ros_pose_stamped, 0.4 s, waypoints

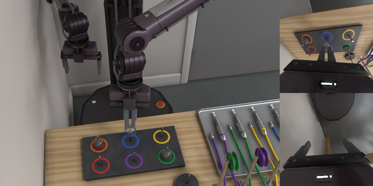R 284 -118 41, 0 0 -100, 0 100 0, 110. L 568 75 106, 26 0 -97, 0 100 0, 9. Camera 1213 136 947, -67 -3 -74, -5 100 0
right_pose: {position: {x: 0.2836, y: -0.1182, z: 0.0407}, orientation: {x: 0.000, y: -1.000, z: 0.001, w: 0.001}}
right_gripper: {position: 0.1100}
left_pose: {position: {x: 0.5678, y: 0.0747, z: 0.1058}, orientation: {x: -0.002, y: 0.991, z: 0.000, w: 0.131}}
left_gripper: {position: 0.0088}

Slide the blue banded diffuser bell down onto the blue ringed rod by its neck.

right_pose: {position: {x: 0.2838, y: -0.1182, z: 0.0406}, orientation: {x: 0.000, y: -1.000, z: 0.001, w: 0.001}}
left_pose: {position: {x: 0.5678, y: 0.0746, z: 0.1021}, orientation: {x: -0.001, y: 0.991, z: 0.000, w: 0.131}}
left_gripper: {position: 0.0068}
